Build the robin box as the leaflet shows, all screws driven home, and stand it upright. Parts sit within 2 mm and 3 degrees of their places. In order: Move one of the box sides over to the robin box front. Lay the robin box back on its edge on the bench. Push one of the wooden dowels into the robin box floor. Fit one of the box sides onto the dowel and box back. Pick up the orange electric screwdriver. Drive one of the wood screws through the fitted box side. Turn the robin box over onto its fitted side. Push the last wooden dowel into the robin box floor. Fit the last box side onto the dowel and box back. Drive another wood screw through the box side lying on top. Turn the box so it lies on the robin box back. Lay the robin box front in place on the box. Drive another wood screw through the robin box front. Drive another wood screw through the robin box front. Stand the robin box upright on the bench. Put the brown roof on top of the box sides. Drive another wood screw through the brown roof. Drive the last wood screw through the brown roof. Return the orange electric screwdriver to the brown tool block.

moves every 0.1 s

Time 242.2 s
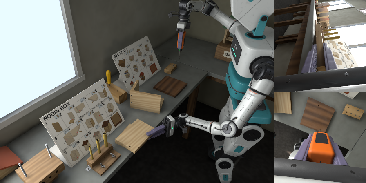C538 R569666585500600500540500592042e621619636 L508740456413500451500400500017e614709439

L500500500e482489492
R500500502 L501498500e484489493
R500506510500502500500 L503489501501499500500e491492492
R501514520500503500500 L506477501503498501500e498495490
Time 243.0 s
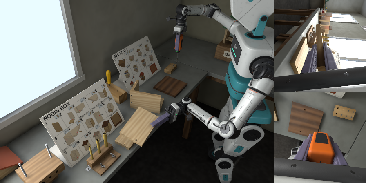C538 R570681607501600499550500587042e631627645 L515719458420510441507404474017e608704433

R501531546501507500500 L514449514524488512500e492503521
R501530546501507501500 L512453518524488512500e488503529
R501529545500506501500 L509457522523489513500e484500534
R501527542500506500500 L506461526523490515500e481495536
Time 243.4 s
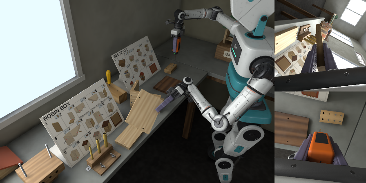C538 R571695627501600499559501581042e641633650 L520699467429522433529423443017e603705445

R500522533501505500500 L503466530523491516500e483494539
R500514523501503500500 L501470533522491517500
R501506511 L499475536522492517500
L497479539522494518500
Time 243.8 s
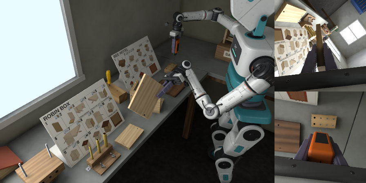C538 R571701636501600499562500579042e644636651 L521687482432529433554457427017e597702465

L495483541521495519500
L494487542521496519500
L493491543521497519500
L493494543521498520500
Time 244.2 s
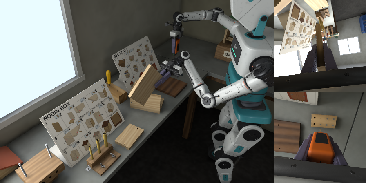C538 R571701635501600500562500579042e644636651 L518682501428531438565500424017e597698483

L493497543521499520500e506493525
R500499500 L493501543522500520500e502492517
L494504540521501518500e497492508
R500499500 L496503523512501511500e496496501
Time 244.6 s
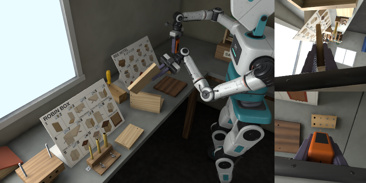C538 R571701635501600500562500579042e644636651 L516683519420529447560540431017e598694491

L499501506504501504500
hold
hold
hold
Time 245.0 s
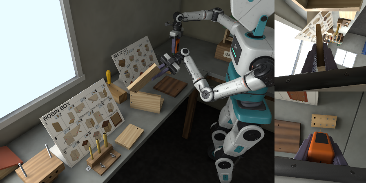C538 R571701635501600500562500579042e644636651 L516683519419529448559542431017e598694491

L501500503502501503500
L502501507506502506500
L504503511511504508500
L504504514515505510500
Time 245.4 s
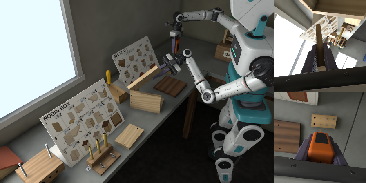C538 R571701635501600500562500579042e644636651 L517684523415529456552556436017e600696490

L505504516516505511500
L505503517517505512500
L506504517518506512500
L506504517517506512500e510511489
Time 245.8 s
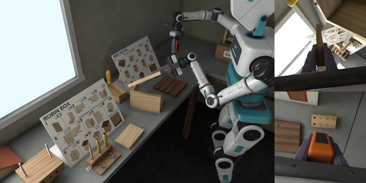C538 R571701635501600500562500579042e644636651 L519686530407524471535580451017e606702487

L505503517517506512500e508510489
L505503517518506512500e509510490
L506503516518506512500e510509490
L506502516517505512500e509507491
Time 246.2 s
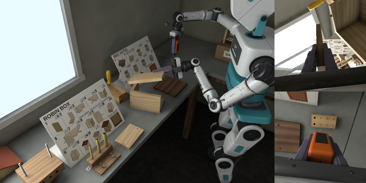C538 R571701635501600500562500579042e644636651 L521688538402513485517595474017e610706483

L506502516517505512500e507506492
L506504515516505511500
L505512512513505509500
L503520507509503507500
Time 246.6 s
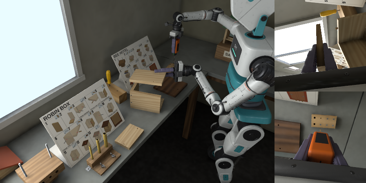C538 R571701635501600500562500579042e644636651 L524692544400501494501600496017e613709479

L501526503505502504500
L500529501
L501526500
L501520499e500501499
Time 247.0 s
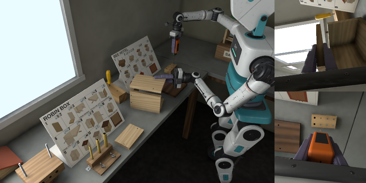C538 R571701635501600500562500579042e644636651 L524704545400499495499600499017e616711477

L500510499
hold
L500499500
hold
hold
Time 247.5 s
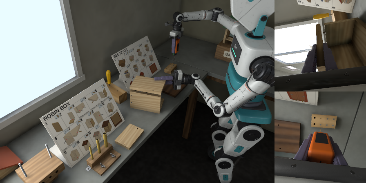C538 R571701635501600500562500579042e644636651 L524706544400500495500600499017e616711477

L500502500500499501500
L500505501
L500506501500499500500
L500506500
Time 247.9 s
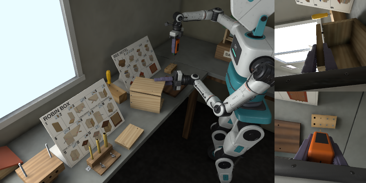C538 R571701635501600500562500579042e644636651 L524708545400500493500600499017e616711478

L500507500
L500508499
hold
hold
hold
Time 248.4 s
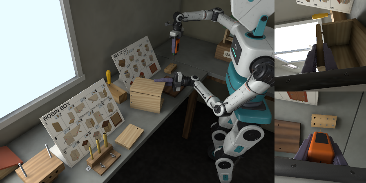C538 R571701635501600500562500579042e644636651 L524709545400497494497600500017e616711478

L500500500500500501500
hold
hold
hold
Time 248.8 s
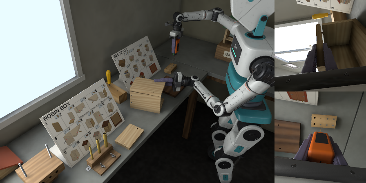C538 R571701635501600500562500579042e644636651 L524710545400497493497600500017e616711478

L500499500499500500500
hold
L500500500500500501500
hold
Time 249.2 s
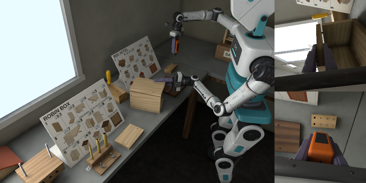C538 R571701635501600500562500579042e644636651 L524710545400497493497600500017e616711478

hold
hold
L500500500500500500522
hold
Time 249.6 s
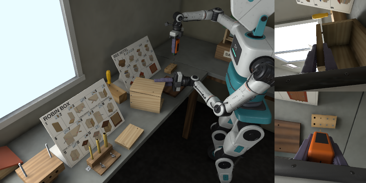C538 R571701635501600500562500579042e644636651 L524709545400497493497600500017e616711478

hold
hold
hold
hold
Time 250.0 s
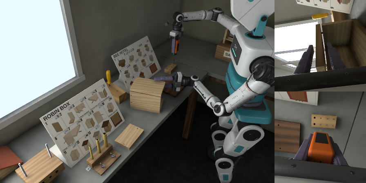C538 R571701635501600500562500579042e644636651 L524710545400497493497600500039e616711478

L505501498500501498500
L517502495500503497500
L529503492500505498500
L538501490500507500500e519512469
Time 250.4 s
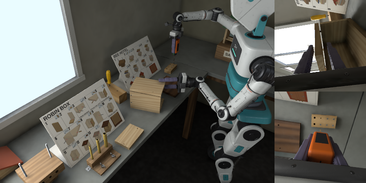C538 R571701635501600499562500579042e644636651 L533711542400500499500600500039e621714472

L540499490500507501500e518509468
L534499491500506500500e515506474
L524500493500504500500
L511500497
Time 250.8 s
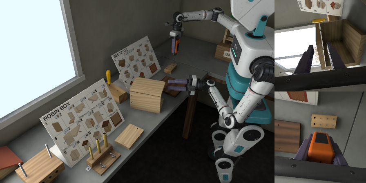C538 R571701635501600500562500579042e644636651 L546710539400501508500600500039e627717460

hold
hold
hold
L500486500
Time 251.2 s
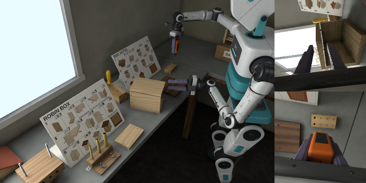C538 R571701635501600500562500579042e644636651 L546710539400500508500600500039e628717460

L498472502499501501492
L492464511496505504500
L485461522492510508479e474493500
L480463533489514512500e464488496
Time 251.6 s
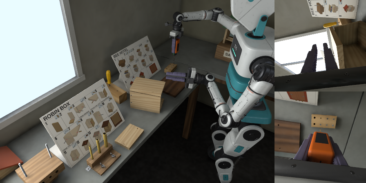C538 R571701635501600500562500579042e644636651 L542693546402492518491599492018e622715461

L477468540486518515489
L476470542485519516500
L476471542485519515495
L479473540483519514500
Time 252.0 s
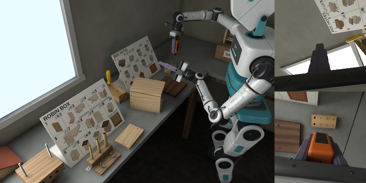C538 R571701635501600500562500579042e644636651 L531680565415478548463590477000e604707459

L481476536482519514500
L483479532481518514500e458464489
L485483528480517513500e460459490
L485490524479516512500e464456490
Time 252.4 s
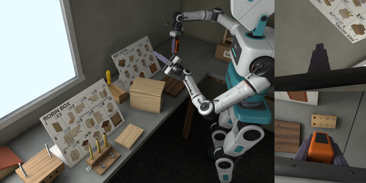C538 R571701635501600500562500579042e644636651 L524671579436479574438571466000e586692456

L485497518478515511500
L483505511476513510500
L481510505475513509500
L480514499475512508500
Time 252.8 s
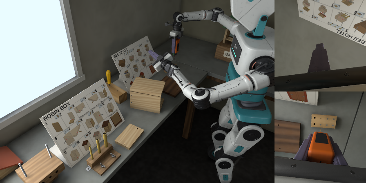C538 R571701635501600500562500579042e644636651 L517673583455500589420545460000e573670453

L478518492475511508500
L477523484474510506500
L476527475473509504500e492457504
L475529466472508503500e496467504
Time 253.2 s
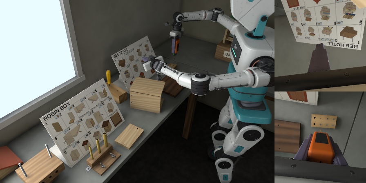C538 R571701635501600500562500579042e644636651 L506684575467532589411520459000e568649453

L475531457472507501500e498472504
L479526451473506499500
L483524449475505498500
L487521456480503498500
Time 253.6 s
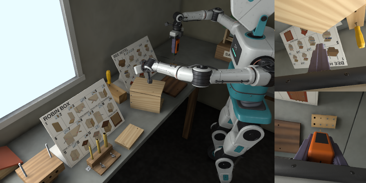C538 R571701635501600500562500579042e644636651 L496695553474564573408505462000e567639454

L491520467485502498500
L496520482492501499500
Re500500501 L500520494497500500500e500505503
L500513499
